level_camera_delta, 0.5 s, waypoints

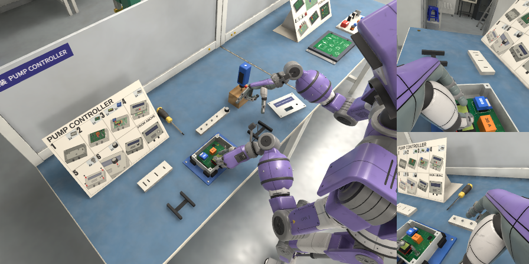R 207 844 764, -35 71 -61, -87 0 50, 71, tips 15 -12 123, 15 106 124, 6 44 75, -10 39 68. L 69 941 578, -52 71 48, 69 2 72, 5, tips 15 -32 124, 15 -61 125, 6 -44 74, -10 -40 66. Base. Camera 1006, -1 80 60, 100 2 0

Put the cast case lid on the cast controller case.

R520505510500500500474t500517501i500481501m500500500r500501499 L502480502501500501501t500500501i500499500m500500500r500500500 B500500500
